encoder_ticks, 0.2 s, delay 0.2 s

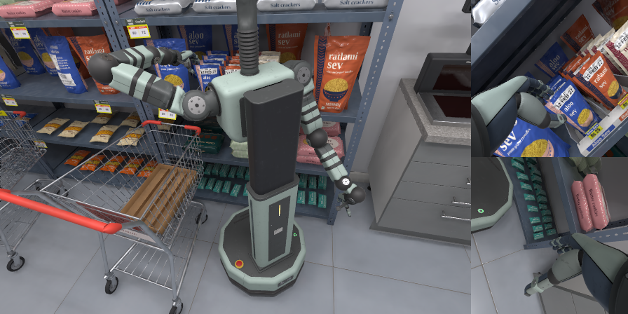R joints -16 12 8 44 16 84 28, -214 -355 564, -19 -13 -97, 94 -30 -15, 81, tips 13 -10 103, 18 89 104, 3 90 105, -11 90 102. L joints 151 54 40 128 11 -4 -54, 455 80 1163, 21 -42 -88, -61 65 -46, 44, tips 13 -11 105, 18 -68 106, 3 -68 105, -11 -69 102. Torso joints 755. Base. Camera -704 392 1631, 69 -28 -67, -44 -89 -8
1864,2189,2143,2546,2234,3006,2366,81,13,-10,103,18,89,104,3,90,105,-11,90,102,3768,2661,2509,3503,2169,2002,1438,44,13,-11,105,18,-68,106,3,-68,105,-11,-69,102,755,0,0,2048

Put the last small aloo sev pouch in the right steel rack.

1864,2188,2143,2545,2234,3005,2366,81,13,-10,103,18,89,104,3,90,105,-11,90,102,3792,2841,2514,3535,2232,1853,1355,70,13,2,105,18,-80,106,3,-80,105,-11,-81,102,755,0,0,2048
